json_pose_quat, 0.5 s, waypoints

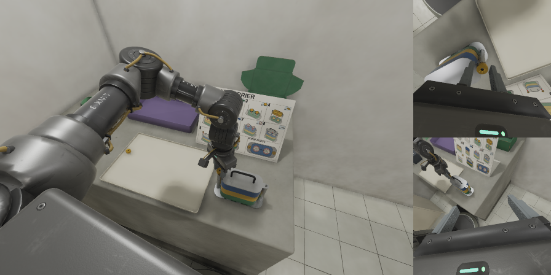R 433 -313 426, 45 55 -71, 77 -63 0, 110. L 477 146 138, 0 0 -100, 55 83 0, 33. Base. Camera 123 34 709, 62 29 -73, 43 -90 0
{"right": {"position": [0.433, -0.313, 0.426], "rotation": [0.165, -0.835, -0.395, -0.346], "gripper": 0.110}, "left": {"position": [0.477, 0.146, 0.138], "rotation": [0.001, 0.289, 0.957, 0.000], "gripper": 0.033}, "base": [0.000, 0.000, 0.000]}

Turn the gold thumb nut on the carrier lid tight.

{"right": {"rotation": [0.170, -0.833, -0.396, -0.347]}, "left": {"position": [0.476, 0.146, 0.139], "rotation": [0.001, 0.282, 0.959, 0.000], "gripper": 0.029}}
